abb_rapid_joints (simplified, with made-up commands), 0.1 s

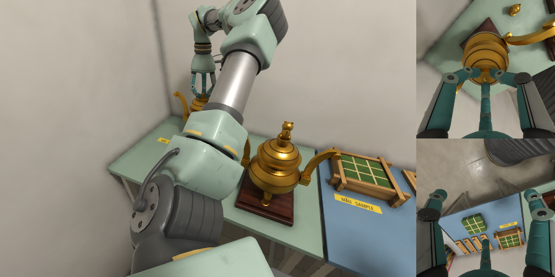R joints 117 17 -86 90 -108 126 122, 452 -32 287, 0 0 -100, 0 100 0, 142, tips 0 -82 147, 71 41 147, -71 41 147. L joints 134 32 86 70 -100 -101 61, 216 718 251, 0 0 -100, 66 -75 0, 20, tips 0 17 145, 16 -9 145, -16 -9 145. Torso joints 249. Base. Head 74 37. Camera 50 87 519, 22 77 -60, 96 -28 0
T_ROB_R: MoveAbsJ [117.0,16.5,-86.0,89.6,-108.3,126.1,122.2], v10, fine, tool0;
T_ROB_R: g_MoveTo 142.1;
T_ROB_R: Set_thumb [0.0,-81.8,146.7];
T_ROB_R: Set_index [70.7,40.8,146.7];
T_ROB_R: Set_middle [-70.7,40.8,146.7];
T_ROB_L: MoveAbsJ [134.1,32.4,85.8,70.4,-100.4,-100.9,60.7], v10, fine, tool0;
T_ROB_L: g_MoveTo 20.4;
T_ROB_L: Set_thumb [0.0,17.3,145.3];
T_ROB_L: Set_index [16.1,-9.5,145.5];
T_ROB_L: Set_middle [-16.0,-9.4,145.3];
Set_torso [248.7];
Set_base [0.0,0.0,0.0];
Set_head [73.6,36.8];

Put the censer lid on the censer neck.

T_ROB_L: MoveAbsJ [133.6,32.6,86.0,70.9,-100.1,-100.3,60.2], v20, fine, tool0;
T_ROB_L: g_MoveTo 5.8;
T_ROB_L: Set_thumb [0.0,-6.7,131.3];
T_ROB_L: Set_index [-13.3,8.0,123.1];
T_ROB_L: Set_middle [13.0,8.5,123.3];
Set_base [-0.1,0.0,0.0];
